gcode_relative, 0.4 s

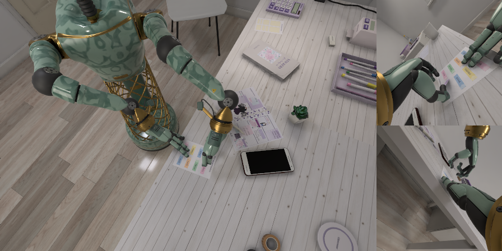R 456 112 721, 26 0 -97, 71 67 19, 25, tips 47 87 62, 22 120 81, 4 129 86. L 551 229 774, 11 -8 -99, -80 59 -14, 15, tips 14 -20 91, 14 -59 91, 5 -37 62. Camera 696 148 1346, -43 8 -90, 29 96 -5

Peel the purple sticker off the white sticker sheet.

T1 G91 G1 X0.0 Y0.0 Z0.0 A0.0 B0.0 C0.0 S9.3
T1 M100 (middle) 0.0 -0.7 1.5
T2 G91 G1 X0.3 Y0.4 Z13.4 A0.0 B0.0 C0.0 S15.7
